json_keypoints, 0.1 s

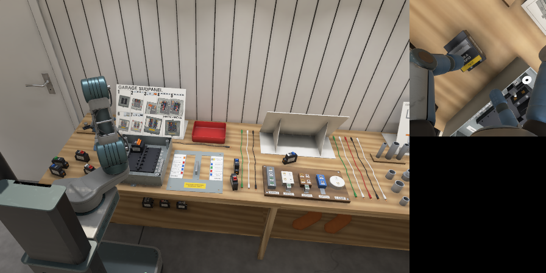R 509 101 917, 6 9 -99, -3 -100 -9, 61, tips 0 -40 157, 122 0 140, 0 40 158, -124 0 138. Base. Camera -621 -589 1939, 76 9 -65, 13 -99 1
{"arm": {"points": [502.4, 90.7, 1036.3, 510.4, 141.3, 920.5, 508.1, 61.0, 913.4], "thumb": [0.0, -39.7, 157.3], "index": [122.0, 0.0, 140.1], "middle": [0.0, 40.0, 157.6], "ring": [-123.6, 0.0, 138.4]}, "base": [0.0, 0.0, 0.000]}

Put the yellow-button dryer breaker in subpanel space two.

{"arm": {"points": [503.7, 110.7, 1024.0, 509.5, 171.6, 913.2, 504.8, 92.2, 898.8], "thumb": [0.0, -39.9, 157.3], "index": [124.1, 0.0, 137.9], "middle": [0.0, 39.3, 157.6], "ring": [-124.0, 0.0, 138.1]}}
